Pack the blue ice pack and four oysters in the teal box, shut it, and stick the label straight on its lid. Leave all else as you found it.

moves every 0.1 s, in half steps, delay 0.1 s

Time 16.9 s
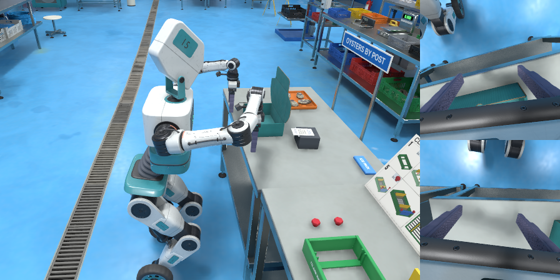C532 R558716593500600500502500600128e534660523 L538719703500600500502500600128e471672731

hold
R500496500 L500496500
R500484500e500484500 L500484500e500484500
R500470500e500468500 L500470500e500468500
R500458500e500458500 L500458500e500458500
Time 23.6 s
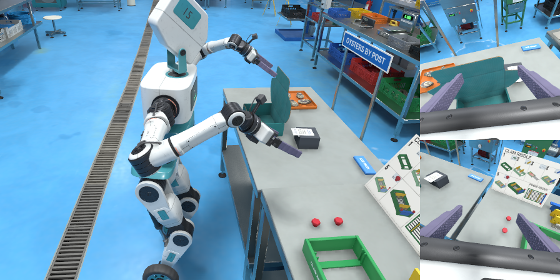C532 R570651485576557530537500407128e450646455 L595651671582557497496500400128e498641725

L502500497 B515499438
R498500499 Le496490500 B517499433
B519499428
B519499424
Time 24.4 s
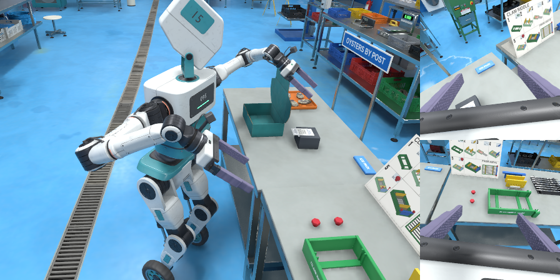C532 R531651442582557497497500400128e411646461 L628651602574557464457500410128e558640693

B520498423
B519498426
B518499430
B516499435
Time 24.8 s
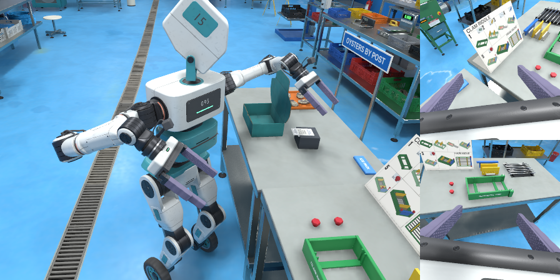C532 R498651424578557476471500404128e385646476 L634651553562557446435500424128e592640655

B515499441
B513500447
R502500500 L498500502 B511500455
B509500463
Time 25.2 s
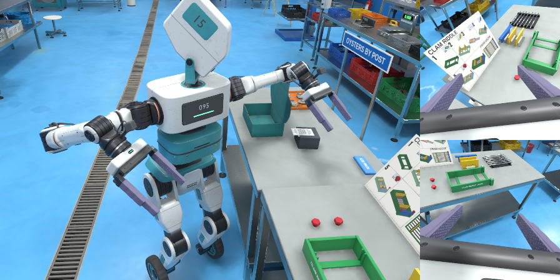C532 R474651418573557463454500411128e372646487 L630651521552557437422500437128e606640631

B507500472
B505500481
R503500501 L501500502 B503500491
L501500504
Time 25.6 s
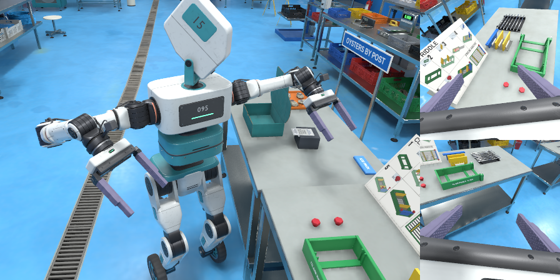C532 R464651416570557458448500415128e368646492 L627651508547557433418500443128e610640621

hold
R500500500
hold
hold
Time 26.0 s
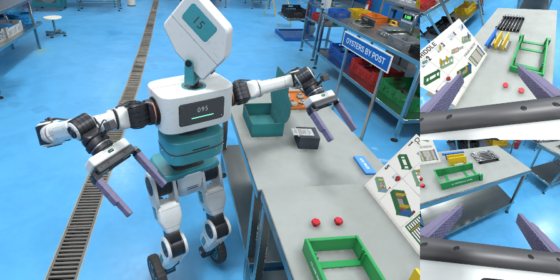C532 R464651416570558457448500415128e368646492 L627651508547557433418500443128e610640621

hold
L518516517503500503500
L538534538506498506500
L557550557508496510500
L570560569508496512500
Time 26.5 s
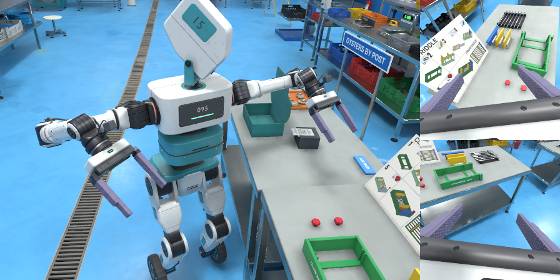C532 R464651416570558457448500415128e368646492 L631654511546560434418499443128e609643625

L574566574511496513500
L574566576510496511500
L574566576510496511500
L575568578512496511500e481524525
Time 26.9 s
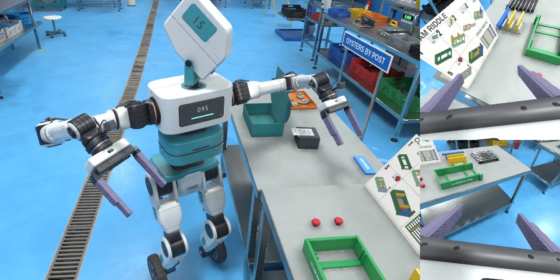C532 R464651416570557457448500415128e368646492 L649670529541569441420496440128e602653637

L572568577510496511500e484522520
L572568575510494509500e488514515
L572568575510494509500e492508509
L570568576510494509500e497506503
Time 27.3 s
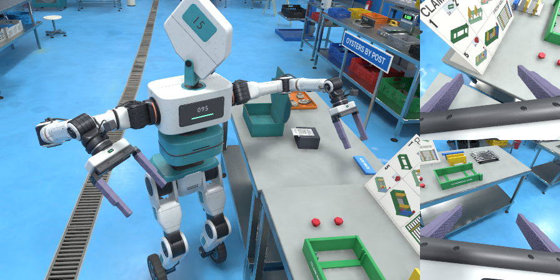C532 R464651416570557457448500415128e368646492 L663683544537576446422494438128e600656640

L570566578509494508500
L570566582510494505500
L569564585510494505500
L567562585510494505500
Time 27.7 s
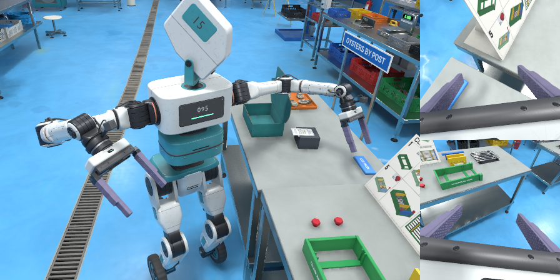C532 R464651416570557457448500415128e368646492 L680700564533582454425493434128e600656640

L565560588511494502500
L564562588513492502500
L562568583511492501500
L557572574511492501500
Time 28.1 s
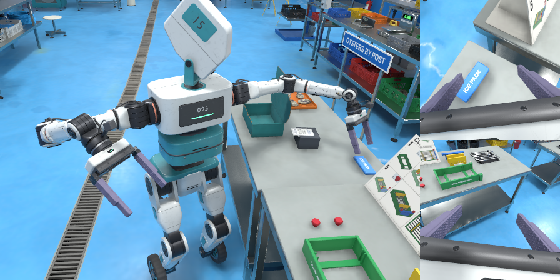C532 R464651416570557457448500415128e368646492 L693712580532586461428496431128e602653637

L543566551508494499500
L527552525
L513530508
L504510501502498499500
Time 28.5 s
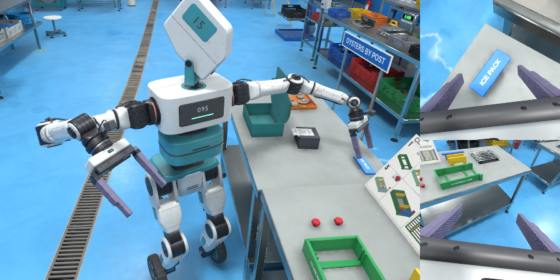C532 R464651416570558457448500415128e368646492 L702727592533588467431499428128e608650627

hold
hold
L503524497
L506548492500498500500
